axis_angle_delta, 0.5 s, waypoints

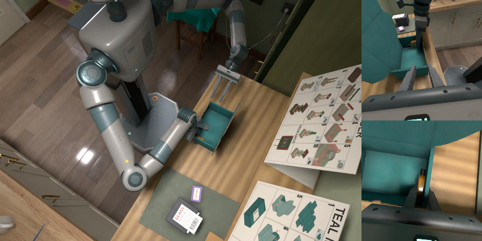R 513 -128 922, 26 1 -97, 2 -100 0, 27. L 494 105 1009, 0 -77 -64, -100 0 0, 40. Base. Camera 619 -446 2053, -20 30 -93, 85 52 -1

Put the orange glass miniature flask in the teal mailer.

right position: -0.1 -6.7 0.0; rotation: 0.03 0.10 -0.99 0.7; gripper: 2.1
left position: -1.7 -10.8 0.4; rotation: 1.00 0.01 -0.04 5.0; gripper: 3.4
base: 0.0 0.0 0.0
